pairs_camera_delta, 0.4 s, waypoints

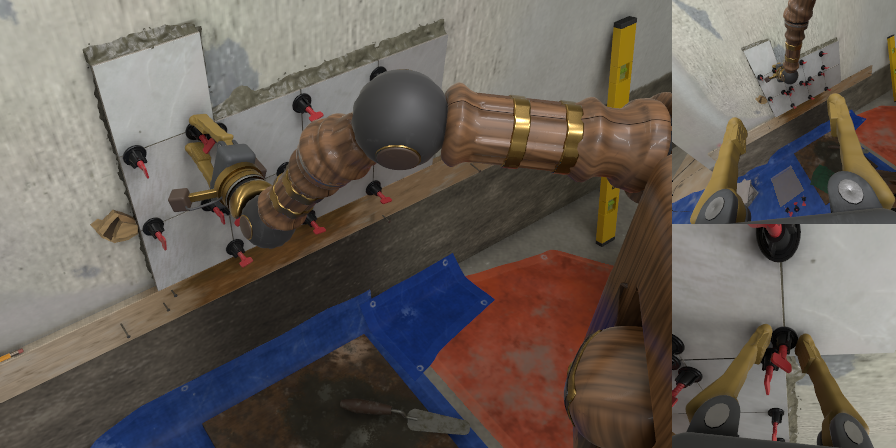R -201 -128 1035, -54 -60 59, 25 -79 -57, 32. L -21 222 592, -20 -65 73, 98 -9 19, 100. Camera 1373, 0 -70 -72

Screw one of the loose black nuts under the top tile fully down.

R: position x=+3 y=-1 z=+2 rotation rx=-6.3 ry=-7.1 rz=+7.0
